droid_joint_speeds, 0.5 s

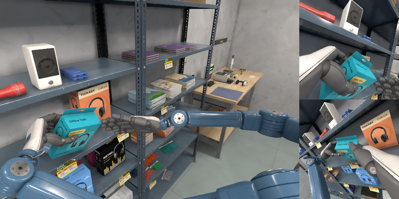R joints 80 -22 -87 66 111 -18 38, 459 644 1284, -66 66 -38, 67 74 12, 41, tips 79 147 105, 38 204 137, 8 215 148, -25 205 138, -57 175 121. L joints 25 39 73 89 73 -93 -1, 510 865 1334, 76 -50 -41, -64 -56 -52, 69, tips 22 -18 177, 29 -108 178, 6 -108 178, -18 -108 173, -39 -107 155. Torso joints 508. Camera -164 589 1776, 90 -9 -42, -9 -100 1

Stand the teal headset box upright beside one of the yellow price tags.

[0.22, 0.18, -0.06, 0.06, 0.02, 0.03, 0.13, 0.70, 0.000, 0.000, 0.000, 0.000, 0.000, 0.000, -0.004, 0.007, -0.008, 0.000, 0.000, 0.000, 0.000, 0.000, 0.000, 0.08, 0.21, 0.02, -0.47, -0.06, -0.03, 0.23, 0.60, 0.000, 0.000, 0.000, 0.000, 0.000, 0.000, 0.000, 0.000, 0.000, 0.000, 0.000, 0.000, 0.000, 0.000, 0.000, 0.002]
